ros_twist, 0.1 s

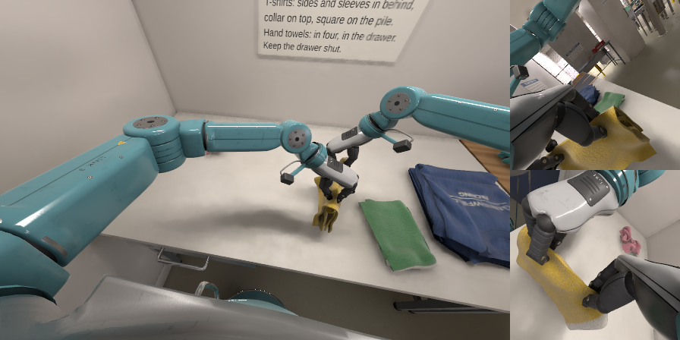R 522 -183 993, -4 -23 -97, 16 96 -23, 3, tips 15 31 125, 21 49 125, 5 49 125. L 407 -165 992, -4 -27 -96, 15 95 -27, 4, tips 15 -30 124, 21 -47 125, 4 -50 127. Base. Head 10 50. Camera 132 14 1395, 63 11 -77, 18 -98 0

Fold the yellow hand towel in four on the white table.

right_twist: {linear: {x: -0.041, y: -0.105, z: -0.005}, angular: {x: -0.22, y: 0.03, z: -0.01}}
right_gripper: {position: 0.000}
right_thumb: {thumb_x: 0.000, thumb_y: 0.000, thumb_z: 0.000}
right_index: {index_x: 0.000, index_y: 0.000, index_z: 0.000}
right_middle: {middle_x: 0.000, middle_y: 0.000, middle_z: 0.000}
left_twist: {linear: {x: -0.040, y: -0.105, z: -0.009}, angular: {x: -0.21, y: 0.04, z: 0.00}}
left_gripper: {position: 0.001}
left_thumb: {thumb_x: 0.000, thumb_y: 0.000, thumb_z: 0.000}
left_index: {index_x: 0.000, index_y: 0.000, index_z: 0.000}
left_middle: {middle_x: 0.000, middle_y: 0.000, middle_z: 0.000}
cmd_vel: {linear: {x: 0.000, y: 0.000}, angular: {z: 0.00}}
head: {pan: 0.00, tilt: 0.00}
